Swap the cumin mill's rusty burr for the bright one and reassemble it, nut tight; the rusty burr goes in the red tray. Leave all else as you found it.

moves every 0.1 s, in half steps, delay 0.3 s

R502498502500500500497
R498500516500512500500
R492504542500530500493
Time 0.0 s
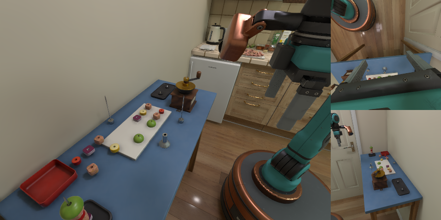C536 R559546313500600500467500406110

R482510580500556500500
R471516614500582500493
R465522639500600500500
R461522652500610502494
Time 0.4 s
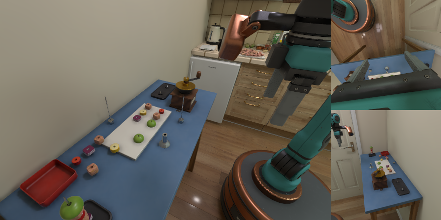C536 R558547317500600500458500409100

R461524656502614502500
R459524658502614500493
R458524658502614500500
R458524660502616500493
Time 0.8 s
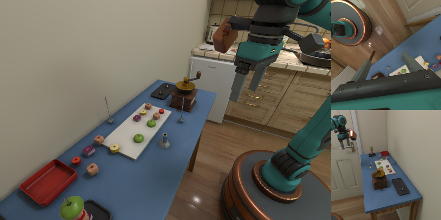C536 R552551338500600499417499445087

R458524660502616500500
R460524660502616500493
R459526658502614500500
R459526658502614500494
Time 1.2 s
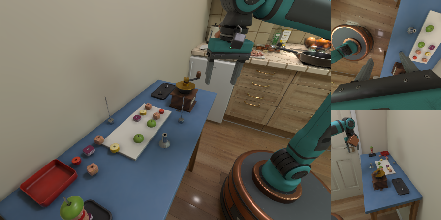C536 R545555364500600499400500507073

R458526658502616500500
R458524660502616500493
R458524658502614500500
R459524654502612500497
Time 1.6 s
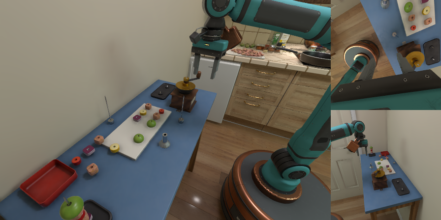C536 R538559389500600499425501566060

R464522637502600500500
R471518614502582500500
R483512575502556500500
R492504542
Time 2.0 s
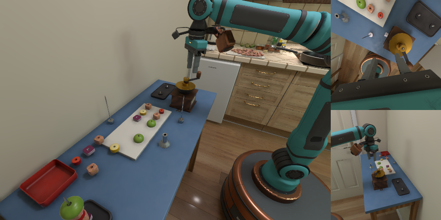C536 R531564415500600499480501598050

hold
hold
hold
hold
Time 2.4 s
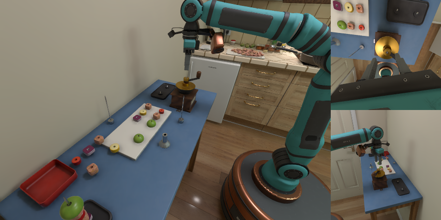C536 R527566427500600500511500599050

hold
hold
R504496497
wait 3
R502500500
R504518499500502500500
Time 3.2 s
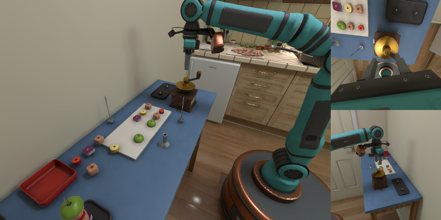C536 R528566427500600500511500599050

R508538501
R510558500
R510564502
R508564501
R506556501
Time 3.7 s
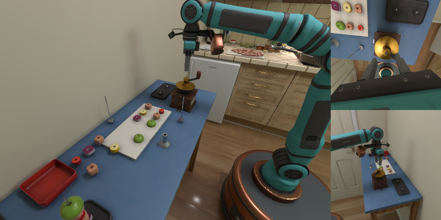C536 R528568427500600500512500599050

R504540499
R502522500
hold
hold
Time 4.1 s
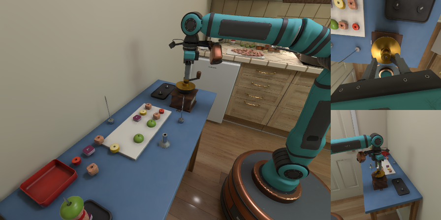C536 R529579428500600500512500599050

hold
R502498500500500500460
R502498500500500500460
R502498500500500500460
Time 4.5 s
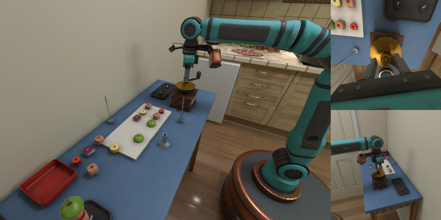C536 R529582428500600500512500599050

R502498500500500502474
hold
hold
R502498500500502500500
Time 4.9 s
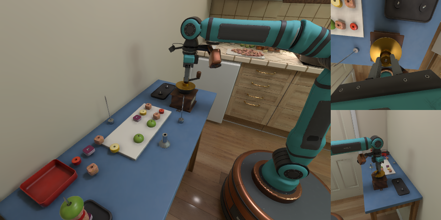C536 R529582428500600500512500599025

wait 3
R502498500500454500500
R502498500500408500500
R502498500500370500500
R502498500500358500500
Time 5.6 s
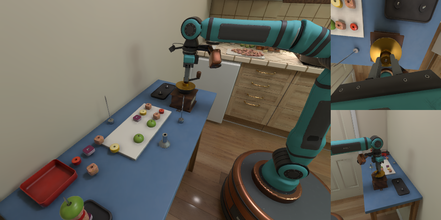C536 R529582428500600500512500599025

R502498500500354500500
R502498500500352500500
R502498500500352500500
R502498500500352500500
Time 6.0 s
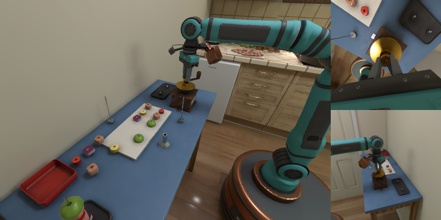C536 R529582428500600500454500589025

R502498500500352500500
R502498500500352500500
R502498500500352500500
R502498500500352500500
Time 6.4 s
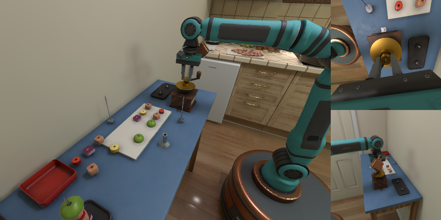C536 R529582428500600500403500526025

R502498500500354500500
R502498500500354500500
R502498500500352500500
R502498500500352500500
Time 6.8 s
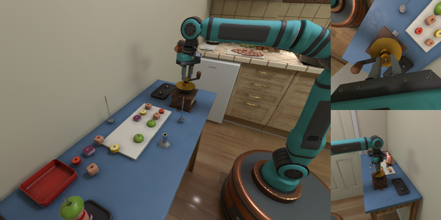C536 R529582428500600500416500445025

R502498500500352500500
R502498500500352500500
R502498500500352500500
R502498500500352500500
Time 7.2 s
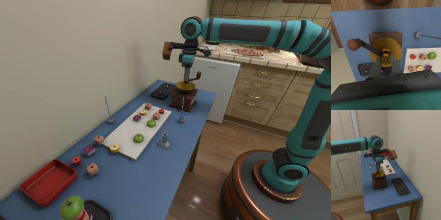C536 R529582428500600500485500401025

R502498500500354500500
R502498500500354500500
R502498500500352500500
R502498500500352500500
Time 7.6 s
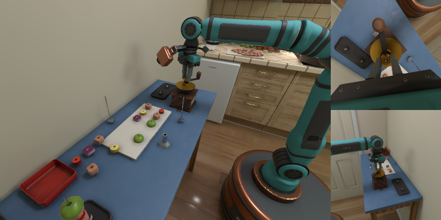C536 R529582428500600500564500423025

R502498500500356500500
R502498500500390500500
R502498500500436500500
hold
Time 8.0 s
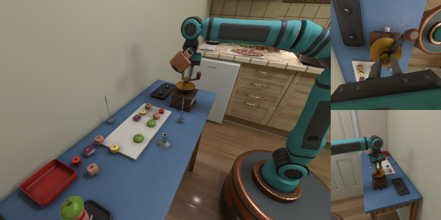C536 R529582428500600500600500495025

hold
hold
hold
R502498500500500500512
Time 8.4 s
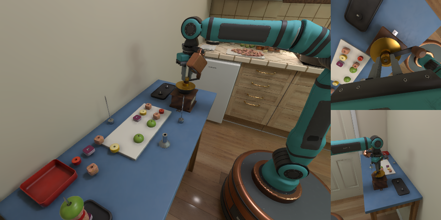C536 R529582428500600500591500542025

hold
hold
hold
R502498498500516500500
R502498498500558500500
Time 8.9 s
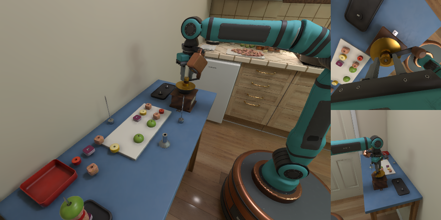C536 R529582428500600500591500542037

R502498500500602500500
R502498500500630500500
R504498499500642500500
R504498499500644500500
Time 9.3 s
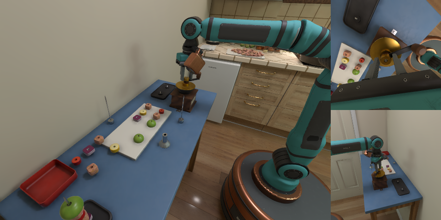C536 R529582428500600500596500527037

R502496500500644500500
R502496500500644500500
R502498500500644500500
R502498498502646500500
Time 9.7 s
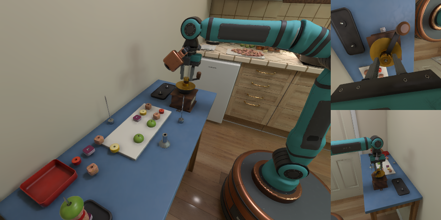C536 R529582428500600500587500450037

R502498498502646500500
R502498498502646502500
R502498500502644502500
R502496500500644500500
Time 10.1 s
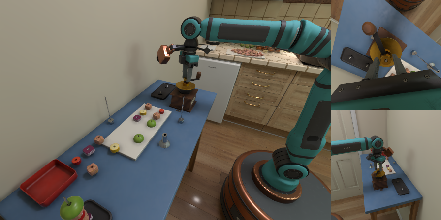C536 R529582428501600499523499403037

R502496500500644500500
R502498500500644500500
R502498500502644500500
R502498500502644500500
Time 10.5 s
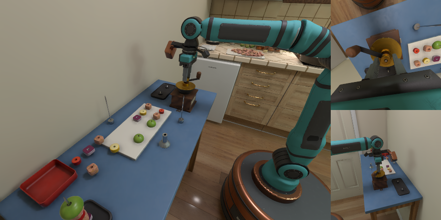C536 R529582428500600500453500412037

R502498498500646500500
R502498498500646500500
R502498500500646500500
R502498500500644498500
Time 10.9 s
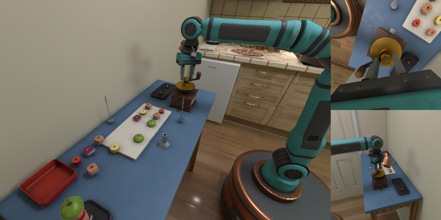C536 R529582428500600500401500484037

R502498500500644498500
R502498500500644500500
R502496500500628500463
R502496500500586500500
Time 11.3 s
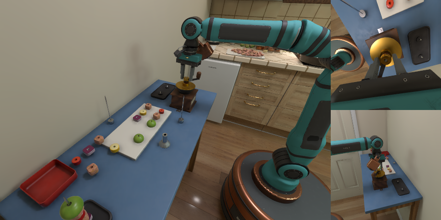C536 R529582428499600500416499554037

hold
hold
R502498500498486500500
R502498500498442500500
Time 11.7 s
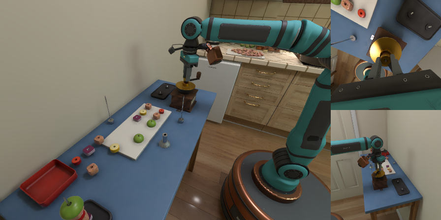C536 R529582428500600500476500597025

R502498500500398500500
R502498500500370500500
R502498500500360500500
R502498500500356500500
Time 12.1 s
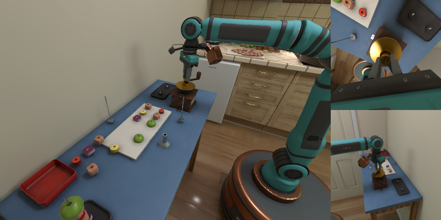C536 R529582428500600500470500595025

R502498500500356500500
R502498500500356500500
R502498500500356500500
R502498500500356500500
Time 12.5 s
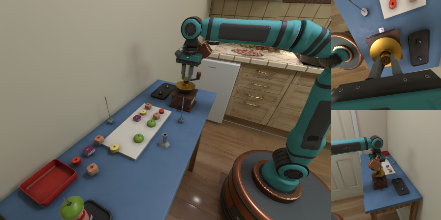C536 R529582428500600500408500539025

R502498500500356500500
R502498500500356500500
R502498500500356500500
R504498499500354500500
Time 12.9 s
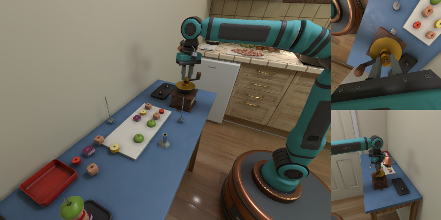C536 R529582428500600500405500469025

R504498499500354500500
R504498499500356500500
R504498499500356500500
R504498499500356500500
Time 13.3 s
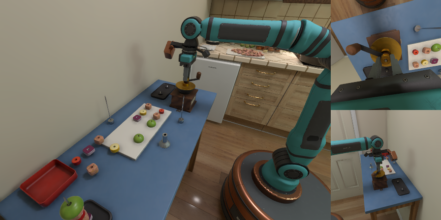C536 R529582428500600500458500409025

R504498499500356500500
R504498499500356500500
R502498500500356500500
R502498500500356500500
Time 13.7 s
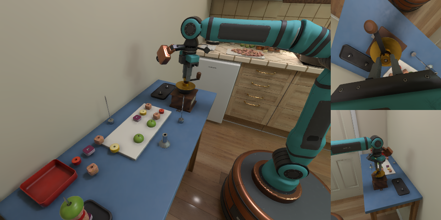C536 R529582428500600500547500412025

R502498500500356500500
R502498500500356500500
R502498500500356500500
R502498500500366500500
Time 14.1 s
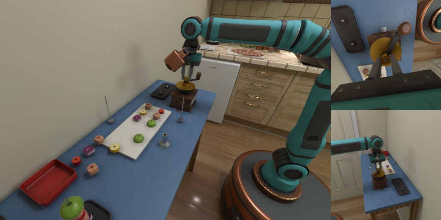C536 R529582428500600500597500474025

R502498500500404500500
hold
hold
hold
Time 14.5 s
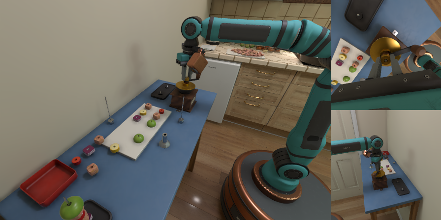C536 R529582428500600500586500550025

hold
R502498500500500500512
hold
hold
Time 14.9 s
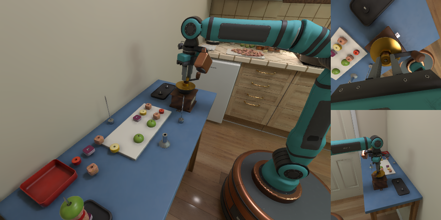C536 R529582428500600500579500562025

hold
hold
R502496500500528500500
R502496500500574500500
R502498500500614500500
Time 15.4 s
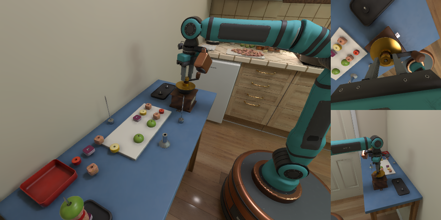C536 R529582428500600500578500562037

R502498500500636500500
R502498500500644500500
R502498500500646500500
R502498500500646502500
